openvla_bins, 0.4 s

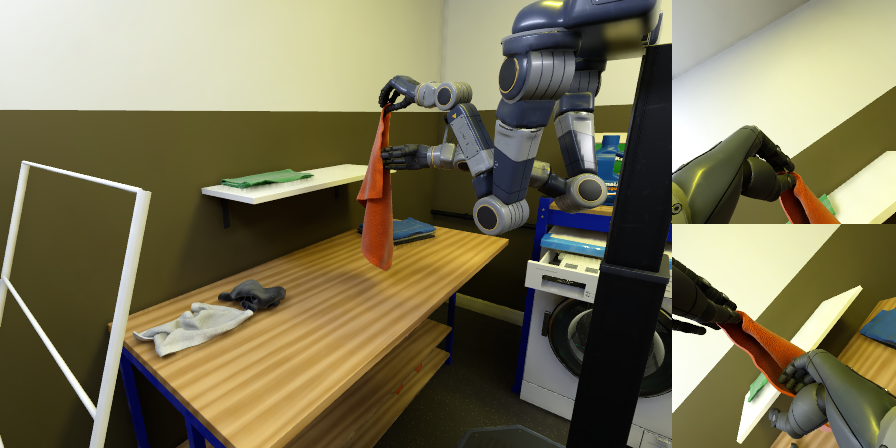R 140 -206 1053, -99 11 -4, -7 -27 96, 35, tips 15 22 124, 21 72 125, 4 72 125, -12 73 121, -28 75 110. L 160 -353 1052, -48 31 82, 32 93 -16, 0, tips 14 -36 125, 21 -52 126, 4 -50 126, -13 -47 122, -28 -49 109. Base. Camera 1354, -3 -96 -28

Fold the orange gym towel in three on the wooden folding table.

127 130 130 128 136 123 96 128 128 128 128 128 128 128 128 128 128 128 128 128 128 128 128 108 122 134 127 131 0 128 128 128 128 128 128 128 128 128 128 128 128 128 128 128 128 128 128
